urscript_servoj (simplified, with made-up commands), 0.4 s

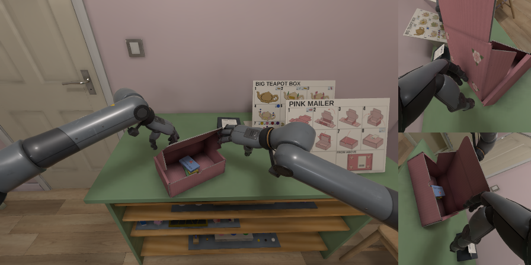R joints 29 70 -31 128 55 -38 -8, 594 -143 941, 57 6 -82, 38 87 33, 90, tips 17 -6 124, 28 99 124, 6 100 124, -17 100 121. L joints 66 57 -53 98 86 -67 -24, 638 121 916, 14 17 -98, -32 94 12, 45, tips 17 -16 124, 26 -77 125, 6 -78 124, -15 -78 121. Torso joints 547. Base. Camera 138 -3 1320, 82 -2 -57, -3 -100 0
right: servoj([0.5028, 1.2163, -0.5371, 2.2261, 0.9541, -0.6614, -0.1366])
right: rq_move(17)
right: set_thumb([0.017, -0.006, 0.124])
right: set_index([0.028, 0.099, 0.124])
right: set_middle([0.006, 0.100, 0.124])
right: set_ring([-0.017, 0.100, 0.121])
left: servoj([1.1503, 0.9882, -0.9315, 1.7053, 1.5029, -1.1716, -0.4129])
left: rq_move(136)
left: set_thumb([0.017, -0.016, 0.124])
left: set_index([0.026, -0.077, 0.125])
left: set_middle([0.006, -0.078, 0.124])
left: set_ring([-0.015, -0.078, 0.121])
set_torso([0.547])
set_base([0.000, 0.000, 0.0000])

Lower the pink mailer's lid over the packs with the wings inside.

right: servoj([0.5298, 1.1511, -0.4884, 2.1948, 0.9465, -0.7961, 0.1330])
right: rq_move(16)
right: set_index([0.029, 0.100, 0.124])
right: set_ring([-0.018, 0.100, 0.121])
left: servoj([1.1152, 0.9700, -0.9506, 1.6923, 1.4696, -1.1343, -0.4262])
left: rq_move(133)
left: set_thumb([0.016, -0.015, 0.124])
left: set_index([0.026, -0.078, 0.125])
left: set_ring([-0.016, -0.078, 0.121])
set_base([0.000, 0.000, 0.0002])
